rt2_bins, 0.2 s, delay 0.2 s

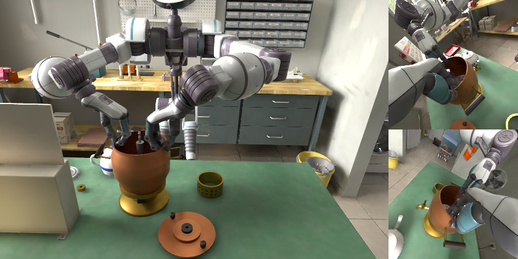R 727 -165 1059, 0 0 -100, 25 97 0, 0, tips 22 53 152, 31 69 154, 6 72 154. L 772 2 1062, -1 0 -100, 26 97 0, 0, tips 22 -51 152, 29 -68 154, 7 -70 154. Base. Camera 1518 78 1482, -90 2 -43, 1 100 2

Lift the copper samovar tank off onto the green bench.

0 128 128 145 128 128 128 255 128 128 128 128 128 128 128 128 128 128 129 144 128 128 128 255 128 128 128 128 128 128 128 128 128 128 128 128
